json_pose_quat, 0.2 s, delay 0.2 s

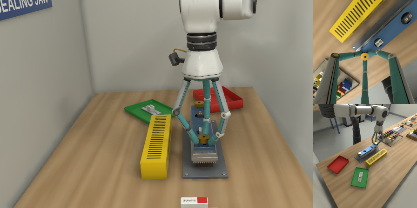R 504 -89 82, 0 0 -100, -94 -33 0, 22, tips 0 -17 199, 16 8 199, -15 9 199. Base. Camera 508 583 429, 13 -92 -36, -99 -12 -7
{"arm": {"position": [0.504, -0.089, 0.082], "rotation": [0.001, 0.815, -0.580, -0.002], "gripper": 0.022, "thumb": [0.000, -0.017, 0.199], "index": [0.016, 0.008, 0.199], "middle": [-0.015, 0.009, 0.199]}, "base": [0.000, 0.000, 0.000]}

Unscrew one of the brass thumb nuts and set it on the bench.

{"arm": {"position": [0.504, -0.090, 0.087], "rotation": [0.001, 0.977, -0.214, -0.002], "gripper": 0.007, "thumb": [0.000, -0.006, 0.196], "index": [0.000, -0.002, 0.194], "middle": [-0.001, 0.003, 0.194]}}
